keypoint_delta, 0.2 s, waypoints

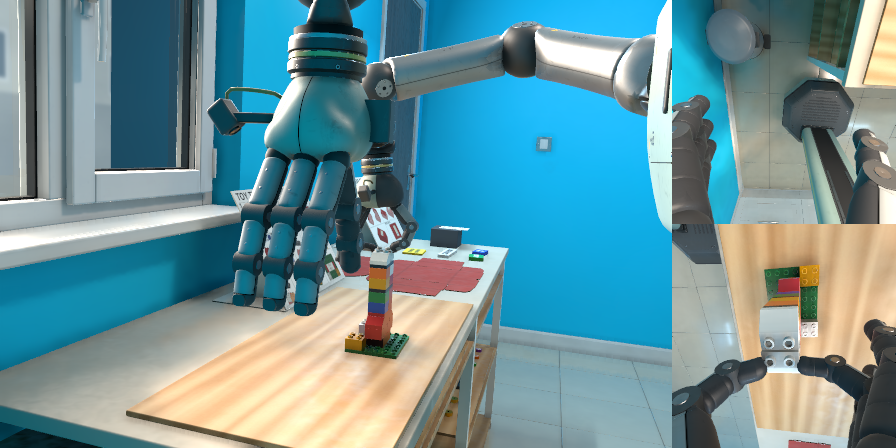R 98 187 1132, 12 99 -3, -95 13 29, 25, tips 0 -24 130, 23 78 145, 0 19 130, -23 84 143. L -9 94 471, 0 100 0, 36 0 93, 126, tips 0 76 145, 23 -74 147, 0 -74 147, -23 -74 147. Base. Camera 373, 1 12 99, 100 -5 0

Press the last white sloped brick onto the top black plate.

R497501501486501504514498495t500521487i500500500m500471480r500505496 L500500500500500500500500500 B500500500
